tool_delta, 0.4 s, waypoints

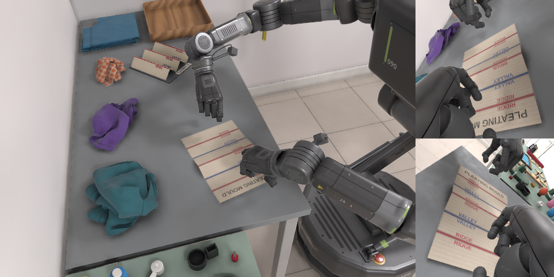R -19 725 803, 2 99 -16, 23 -16 -96, 26, tips 17 19 107, 16 76 108, 6 43 74, -10 40 66, -22 39 60. L 89 730 575, -8 99 13, 66 15 -73, 26, tips 16 -19 107, 16 -75 108, 6 -44 75, -10 -40 66, -22 -39 60. Base. Camera 1505, -4 71 70, 100 6 0

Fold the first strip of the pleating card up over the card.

R499525495494495526501t500500500i500500500m500500500r500500500l500500500 L492504492506499464499t500500500i500501500m500500500r500500500l501500500 B500500500
